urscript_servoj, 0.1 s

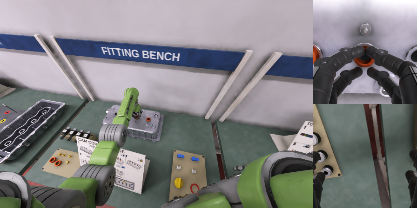R joints 78 -49 88 73 121 147 -22, 147 -494 167, 0 0 -100, 42 91 0, 126, tips 18 -74 147, 18 74 147, -18 74 147, -18 -74 147. L joints -8 26 44 19 35 -110 -62, 629 125 95, 0 0 -100, 26 97 0, 2, tips 19 9 147, 18 -9 147, -18 -11 147, -18 11 147. Torso joints 842. Base. Head -4 48. Camera 112 -6 813, 66 -4 -75, -7 -100 0
servoj([1.3550, -0.8628, 1.5438, 1.2792, 2.1126, 2.5584, -0.3756]) # right
rq_move(0) # right
set_thumb([0.018, -0.074, 0.147]) # right
set_index([0.018, 0.074, 0.147]) # right
set_middle([-0.018, 0.074, 0.147]) # right
set_ring([-0.018, -0.074, 0.147]) # right
servoj([-0.1320, 0.4623, 0.7739, 0.3396, 0.6140, -1.9131, -1.0853]) # left
rq_move(252) # left
set_thumb([0.019, 0.009, 0.147]) # left
set_index([0.018, -0.009, 0.147]) # left
set_middle([-0.018, -0.011, 0.147]) # left
set_ring([-0.018, 0.011, 0.147]) # left
set_torso([0.842])
set_base([0.000, 0.000, 0.0000])
set_head([-0.0659, 0.8408])

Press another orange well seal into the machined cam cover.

rq_move(255) # left
set_thumb([0.019, 0.004, 0.147]) # left
set_index([0.018, -0.005, 0.147]) # left
set_middle([-0.018, -0.005, 0.147]) # left
set_ring([-0.018, 0.006, 0.147]) # left
set_base([0.000, 0.000, 0.0001])
